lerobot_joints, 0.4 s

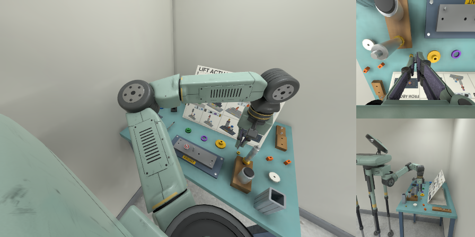R joints -63 107 71 122 65 96 117, 599 -14 97, 1 0 -100, 0 100 0, 4. Torso joints 603. Base. Camera 226 45 488, 62 40 -68, 54 -84 0
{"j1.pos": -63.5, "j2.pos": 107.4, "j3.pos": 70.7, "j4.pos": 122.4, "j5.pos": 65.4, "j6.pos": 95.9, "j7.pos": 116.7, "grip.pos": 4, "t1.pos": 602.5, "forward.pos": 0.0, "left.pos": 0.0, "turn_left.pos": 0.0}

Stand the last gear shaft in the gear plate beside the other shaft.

{"j1.pos": -81.7, "j2.pos": 102.6, "j3.pos": 65.2, "j4.pos": 130.8, "j5.pos": 64.0, "j6.pos": 99.7, "j7.pos": 125.9, "grip.pos": 0, "t1.pos": 601.9, "forward.pos": 0.0, "left.pos": 0.0, "turn_left.pos": 0.0}
